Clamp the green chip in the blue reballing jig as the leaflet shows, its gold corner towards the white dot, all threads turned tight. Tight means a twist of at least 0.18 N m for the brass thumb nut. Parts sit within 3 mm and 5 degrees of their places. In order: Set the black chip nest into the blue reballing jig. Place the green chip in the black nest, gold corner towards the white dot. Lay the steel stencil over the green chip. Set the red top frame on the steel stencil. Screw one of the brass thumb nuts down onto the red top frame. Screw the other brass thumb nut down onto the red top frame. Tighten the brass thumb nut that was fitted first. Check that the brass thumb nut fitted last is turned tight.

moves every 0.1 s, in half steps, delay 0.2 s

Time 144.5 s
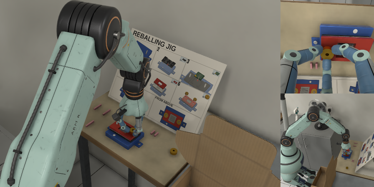C536 R501684455500600500478500598019t500482647i515509647m484508646e480563394

R498502502500602500500
R498502502502604500500
R498500502502602500500i490492494m512495494
R500500502502604500500
R499502504502602500500
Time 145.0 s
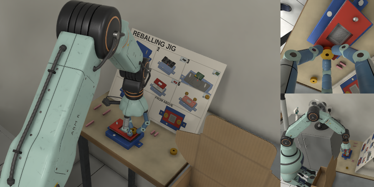C536 R501684455500600500570500572019t500483647i515509647m484508647e480563394

R499500504502602500500
R499500504502602500500
R499502504500602500500
R499500504500602500500
R499500504502604500500
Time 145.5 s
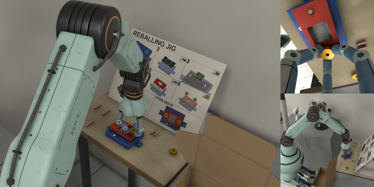C536 R501684455500600500599500483020t500483647i516509647m485509646e480563394

R499500504502602500500
R502500502500602500500i488492494m510492495
R502500502500602500500
R502500502502602500500
R502500502500596500500
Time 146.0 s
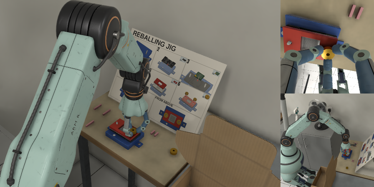C536 R501684455500600500541500409020t500484647i516509647m485509646e480563394

R500500502500558500500
R500500500500522498500
R500500500
Rt501508496i489493494m509494495
Rt501506497i491494496m506496497
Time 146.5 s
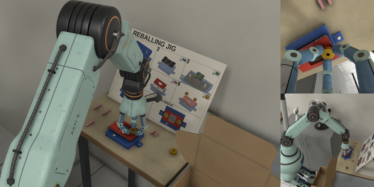C536 R501684455500600501485501401019t500484647i516509647m485509647e480563394

Rt500496501i500499500m498500501
Rt500478506i520511506m481510505
Rt500451504i534520505m465520505
Rt500451501i542525501m457525501
R500504500t500463496i537521495m462522496
Rt500479495i524514494m475514494
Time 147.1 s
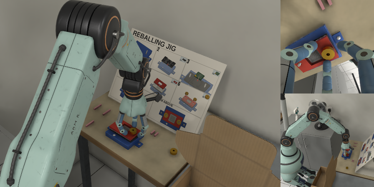C536 R501684455500600501485501401079t500448653i540523653m461522652e480563394

Rt500488496
Rt500493497m495503498
hold
hold
R500492500t500506500i495497499m505498499
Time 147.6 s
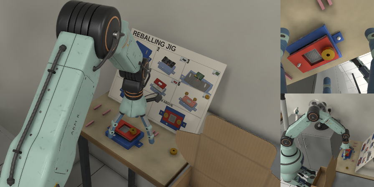C536 R501685455500600500486501401142t500418647i570541647m429540647e480563394

R500484500500492500500t500514501i490494500m510495500
R500488500500452500500t500513500i491495499m510495499
R500496500500412500500t500509500i491495500m510494500
R500500500500394500500t500506500i491495500m510494500
R500500500500390500500t500505500i490494500m510494500
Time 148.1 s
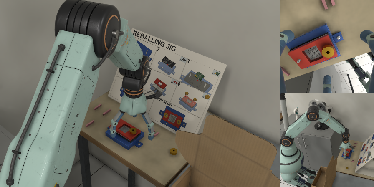C536 R501682455500600501510501401123t500431647i560535647m440535647e480562393

R500500500498390500500t500505500i491494500m510494500
R500500500498390500500t500506500i491494500m510494500
R500500500500390500500t500508500i490494500m510494500
R500500500500392500500t500509499i490495499m510494497
R500500500500392500500t500509500i490495495m510494493
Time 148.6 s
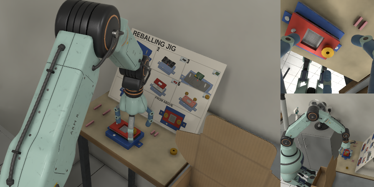C536 R501682455500600500592500460095t500440647i547526647m455526647e480562393

R500500500500390500500t500509500i489494491m511494489
R502500500500390500500t500508500i488493487m511494489
R500500500498390500500t500511494i490494491m510494493
R500500500498390500500t500512490i491495495m508495497
R500500500500390500500t500512488i498499499m504498499
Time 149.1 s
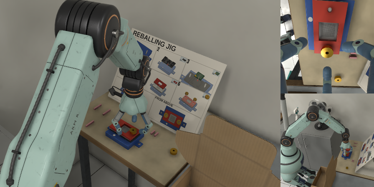C536 R501682455500600501580500560058t500454646i528516636m473516634e480562393

R500500500500390500500t500512491i496498499m503499499
R500500500500390500500t500509496
R500500500500390500500t500507499m501499500
R500500500500390500500t500495503i498498499m502498499
R500502500498390498500t500496501i495497497m505497497
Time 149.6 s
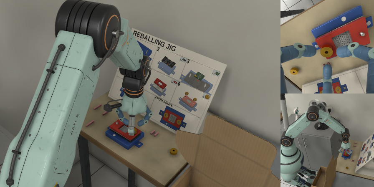C536 R501682455500600501487499599036t500473633i522513633m479513632e480562393

R500506500498388498500t500503498i501500500m499500500
R500506500500390500500t500506498i502501501m498501501
R500506500500390500500
R500506500500390500500i501501501
R500506500500390500500
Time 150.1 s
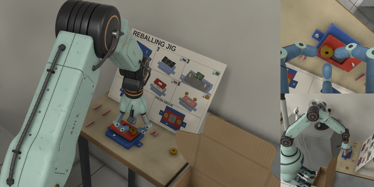C536 R501683455500600501408500538033t500475633i521512632m479512632e480563393

R500506500500390500500
R500506500498390498500
R500506500500390498500
R498506500500398500500
R500506500500438500500
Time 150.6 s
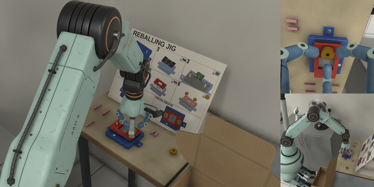C536 R501685455500600500422500438033t500476633i521512633m479512632e480563394

R500506500
R500506500500498500500
R500506500
hold
hold
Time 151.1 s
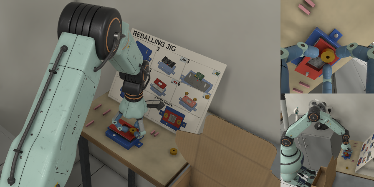C536 R501687455500600500451500413033t500476633i521512633m479512632e480564395

hold
R502506500t500505500i496497500m504498501
R502510498
Rt500505500i495497500m504498500
Rt500504500i495498500m505497500
Rt500503500i495498500m505497500
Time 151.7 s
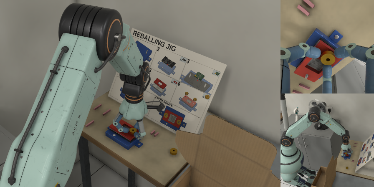C536 R501688455500600500450500413026t500480633i518510633m482510633e481565395

R500500500498506500500t500499499i499499499m501499499
R500500500498544500500t500501498i496498497m503498497
R500502500500582500500t500503497i494497495m506497495
R500500500502598500500t500505497i492497495m507495495
R500500502500602500500
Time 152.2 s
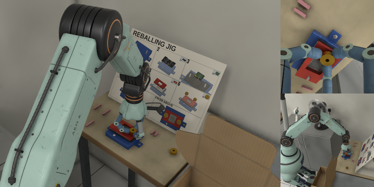C536 R501688455500600500432500427021t500481632i517508633m484509633e481565395

R500500502500602500500
R500498502500604500500t500503498
R500498500500604500500
R500498502500602500500
R502498502500602500500
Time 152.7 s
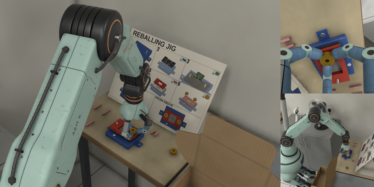C536 R501689455500600500401500516020t500482632i516508632m485509632e481565395

R502498500500604500500
R502498500500602498500
R502498500500602498500
R500498500502602500500
R502498500502602500500
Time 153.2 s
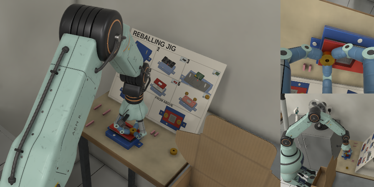C536 R501689455500600500459501591020t500482632i516508632m485509632e481565396

R502498500500602500500
R502498500500604500500
R502498500500602500500
R500498500500602500500
R500498500502604500500
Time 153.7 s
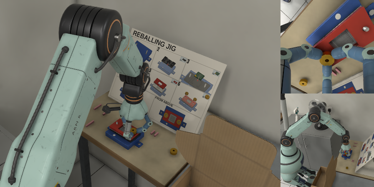C536 R501689455500600500553500585020t500482632i516507632m485509632e481565396

R500498500502604500500
R500498500500602500500
R500498500500602500500i492499496
R500498500500602500500
R500498500500604500500
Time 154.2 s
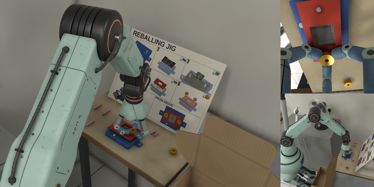C536 R501689455500600500600500503020t500482632i516507632m484509632e481565396

R500498500500604500500
R500498500500604498500
R500498500500602498500
R500498500500602500500
R500498500500602500500t500503499m507495495
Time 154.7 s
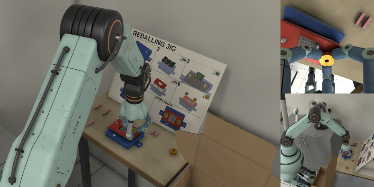C536 R501689455500600500558500419020t500482632i515508632m484509632e481565396

R500498500500596500500
R500498500500558500500
R500498500500520498500
Rt500502499i494498497m506496496
R500498502500500500500t500501499i495499497m505497496
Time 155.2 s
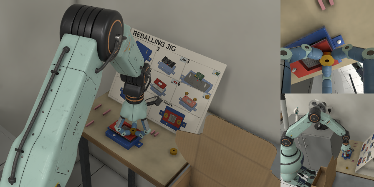C536 R501689455500600500487500401020t500482632i515508632m484508632e481565396

Ri496499498m504497497
Rt500501500i499500499m502499499
R498498500500492500500t500499500i501500500m499500500
R500498500500454500500t500497500i502501500m498501500
R500500500500412500500t500495500i504502500m496502500
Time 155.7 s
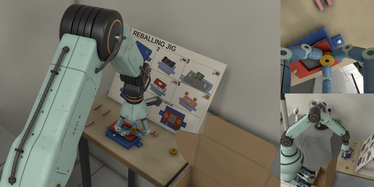C536 R501688455500600500487500401022t500482632i516509633m483509633e481565395

R500500500500394500500
R500500500498390500500
R500500500498390500500
R500502500500392502500i501501500m500501500
R500500498500390502500
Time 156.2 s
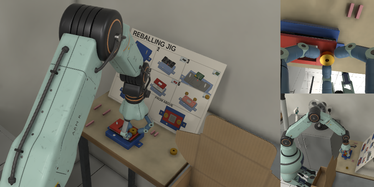C536 R501688455500600500568500426031t500477632i520511633m479511633e481565396

R500500498500390500500
R500500500500392500500
R500500502500390500500
R500500500500390500500
R500500500500392500500
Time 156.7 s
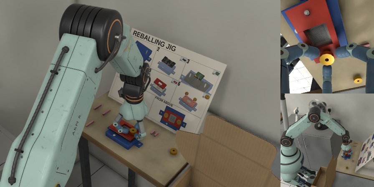C536 R501688455500600500598500522032t500476632i521512633m479512633e481565395

R500500500498392500500
R500500500498390500500
R500500500500390500500
R500500500500390500500
R500500500500390500500
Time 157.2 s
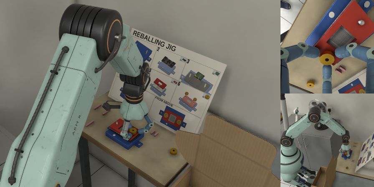C536 R501688455500600500530500595032t500476632i521512633m479512633e481565395

R500500500498388500500
R500500500498390500500
R500500500500392500500
R500500500500390500500
R500500500498390500500
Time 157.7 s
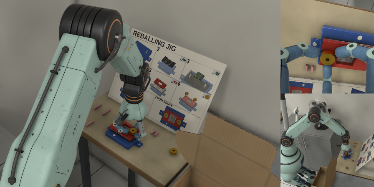C536 R501688455500600500432500573032t500476632i521512633m479512633e481565395

R500500500498390500500
R500500500500390500500
R500500500500390500500
R500500500500392500500
R500500500500390500500
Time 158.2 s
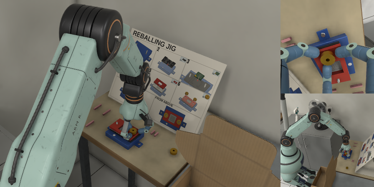C536 R501688455500600500403500477032t500476632i521512633m479512633e481565395

R500500500500398500500
R500500500500438500500
R500500500500478500500
hold
hold
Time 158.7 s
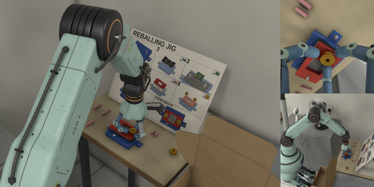C536 R501688455500600500449500414032t500476632i521512633m479512633e481565395

Rt500505500i495497500m505497500
R498500500
Rt500505500i495497500m505497500
Rt500503500i495497499m501500499
Rt500499500i499499499m502499499
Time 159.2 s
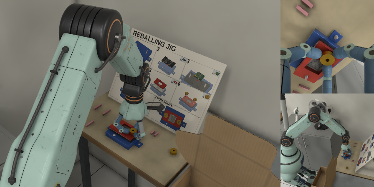C536 R501688455500600500450500414023t500481633i517510633m483509633e481565395

R500502500500508500500t500500498i496498497m505498497
R500502500500544500500t500502498i494497496m507496496
R500500500500582500500
R502500500500600500500
R502500500500604500500t500503499
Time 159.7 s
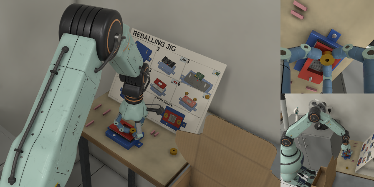C536 R501689455500600500425500434021t500481632i516508632m485509632e481565395

R500500500500602500500t500503498i493497496m506496496
R500500500500600500500t500504498m507495496
R500498500500600500500
R500498500500602500500
R500500498500604500500
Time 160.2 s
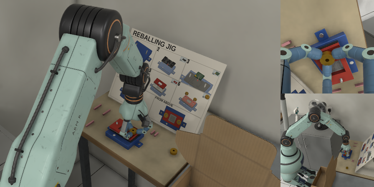C536 R501689455500600500403500526020t500482632i516508632m485508632e481565396

R500500498500604500500
R500498500500604500500
R500498500502604500500
R500500500502604500500
R500500500500602500500
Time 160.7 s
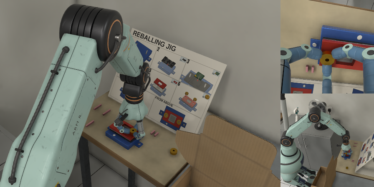C536 R501689455500600500469500595020t500482632i516508632m485508633e481565396

R500498500500602500500
R498498500500604500500
R498498500500604500500
R500500500500602500500
R500500500500602500500
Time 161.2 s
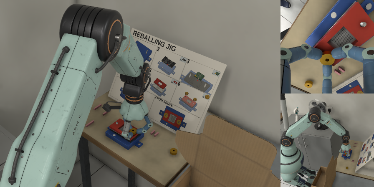C536 R501689455500600500562501579020t500482632i516508632m485509633e481565396

R500498500500598500500i491499496m505494496
R500498500500574500500t500502499i493503498m502494497
R500498500500548498500m501492497
R500500498500538498500t500502498i492504497m502491496
R498500498500534500500t500503498m503491496
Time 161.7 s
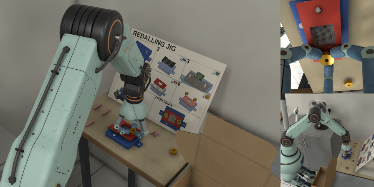C536 R501689455500600500599500514020t500481632i516506632m486511633e481565396

R498500500500534500500t500504497i494498496
R498500500500534500500m504492496
R498500500500534500500i495497497
R498500500500534500500m503491496
R498498502500534500500
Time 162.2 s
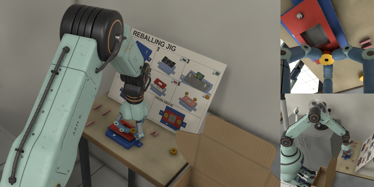C536 R501689455500600500598500482020t500481632i514509632m486510632e481566396

R498498502500534500500
R500500500500498500500
hold
Rt500504498i493498496m505496496
hold
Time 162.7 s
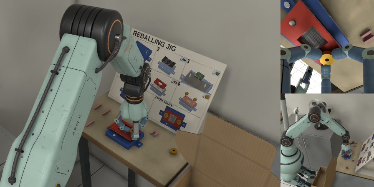C536 R501689455500600500595500470020t500481631i515508632m484506632e481565396

hold
Ri494498497m505497498
R500500500500492500500t500501499i497499499m502499499
R500500500500450500500t500499500i501500500m499500500
R500500500500406500500t500497500i502501500m498501500
R500500500500386502500t500496500i504502500m497503500
R500500500500382502500
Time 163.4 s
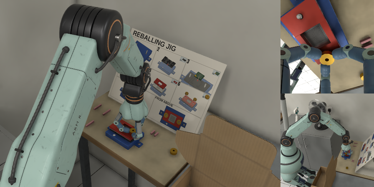C536 R501689455500600500600500507023t500480631i517510633m482506632e481565396

R500500500500384500500t500499500
R500500500500384500500i502501500m498502500
R500500500500382500500t500500501m499503500
R500500500500382502500t500499501
R500500500500382502500
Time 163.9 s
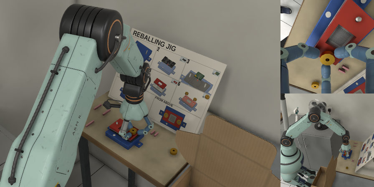C536 R501689455500600500538500593030t500477632i520511632m479510632e481565395

R500502500500384500500m500501500
R500500500500384500500
R500500500500384500500
R500500500500384500500
R500500500500384500500
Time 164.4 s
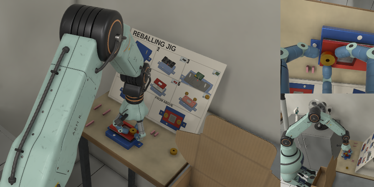C536 R501689455500600500433500574032t500476632i521512633m479512632e481565396

R500500500500384502500
R500500500500384502500
R500500500500382500500
R500500500500382500500
R500500500500384500500
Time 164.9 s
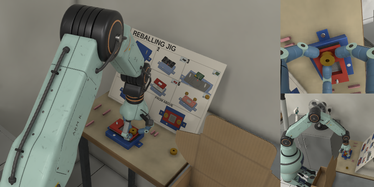C536 R501689455499600499404499471032t500476632i521512633m479512632e481566396

R500500500500392500500
R500500500500432500500
hold
hold
hold
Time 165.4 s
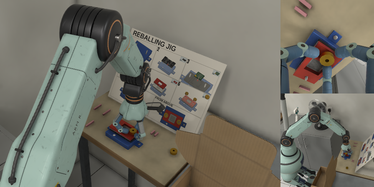C536 R501689455500600499449499414032t500476632i521512633m479512632e481566396

R498500500502500500500t500505500i496498500m504498500
hold
Rt500505500i496498500m504498500
Rt500503500i496498500m504498500
Rt500498500i496498500m504498500
R500500500500508500500t500499499i499499499m501499499
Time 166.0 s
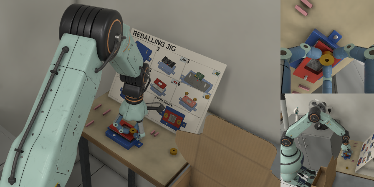C536 R501689455500600500449500414023t500481633i517510633m484510633e481565395

R500500500500544500500t500502498i497498497m503498497
R500500502500582500500t500505497i494497495m506497495
R500500502500598500500m506496496
R502500502500602500500t500504498i494497496m505494496
R502500500500604500500t500503499i494499498m502493498
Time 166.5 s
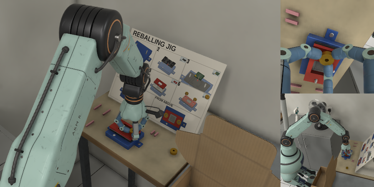C536 R501689455500600500413500450020t500481631i516508631m487512631e481565395

R500500500500602500500t500502499i494501498m501494498
R500500500500604500500t500502499i493503498m502493497
R502500502500602500500t500503499m503492497
R502500500500604500500t500504498i493500497m503491496
R500500500502602500500i493500497m504494497
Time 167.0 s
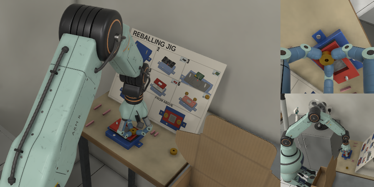C536 R501689455500600500411500545020t500481632i516508632m485510632e481565396

R500500500500604500500i492501497m505493496
R502500500500602502500m504492496
R500500498500604502500t500504498
R500500498500606500500m502491497
R500500500500604500500m504493497
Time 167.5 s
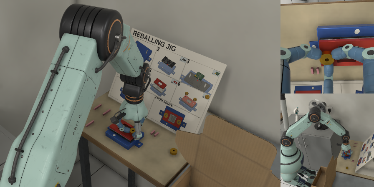C536 R501689455499600500488500599020t500481631i516507632m485510632e481565395

R500500498500602500500m504492496
R500500498500602500500m503492496
R498500500500604500500
R500500498500604500500
R500502498500604500500i492501497
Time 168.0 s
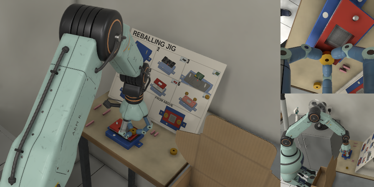C536 R501689455500600500576500565020t500482632i516507632m485510632e481565395

R498500500502604500500i494499497
R500500500502604500500i492500497m504495497
R500500498500602502500i493501497m504494497
R498500498500602500500i493500497m504492497
R498500502500602500500i494498497m503492497
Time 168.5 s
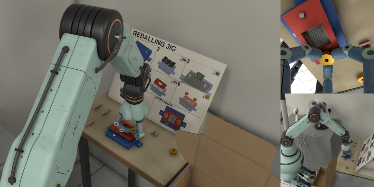C536 R501689455499600500596501473020t500481632i514509632m486510631e481565395

R500500500500604500500i494499497m503496498
R500502500500604500500i492500497m504495497
R498502500500602500500i491501496m504493496
R500500502500602500500i493499497m504492496
R500500500500596502500
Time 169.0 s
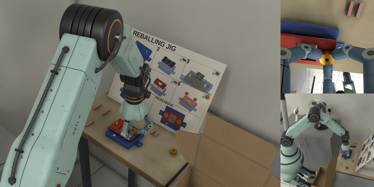C536 R501689455500600501532501405020t500482631i516508632m484508632e481565395

R500500500500560500500m505494496
R498500500500522500500i491503496
Ri493500497
Rm503492497
Rt500503498i496498498m503495498
